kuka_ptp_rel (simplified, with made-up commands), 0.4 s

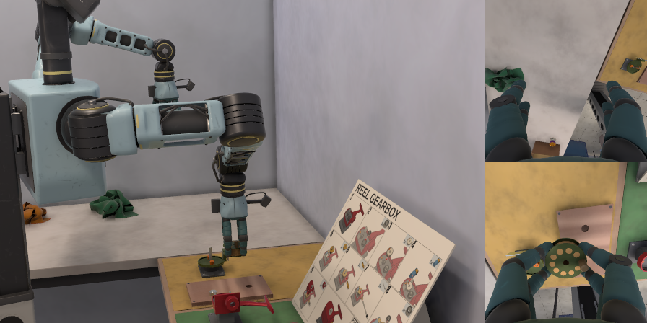R joints 94 18 -118 96 -89 63 7, 432 -39 96, 0 0 -100, -35 -94 0, 36, tips 19 -26 131, 19 26 131, -19 26 131, -19 -26 131. L joints -9 132 0 103 -50 72 -80, 426 410 330, 0 0 -100, 0 -100 0, 112, tips 19 66 131, 19 -66 131, -19 -66 131, -19 66 131. Torso joints 763. Base. Camera -215 -1522 679, 40 89 -22, 91 -42 -3

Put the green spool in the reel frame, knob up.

R: PTP_REL {A1 -1.69, A2 -11.49, A3 1.96, A4 -7.74, A5 1.84, A6 1.45, A7 3.79}
R: GRIP(20.7)
L: PTP_REL {A1 0.05, A2 0.10, A3 0.06, A4 0.12, A5 0.03, A6 0.00, A7 0.14}
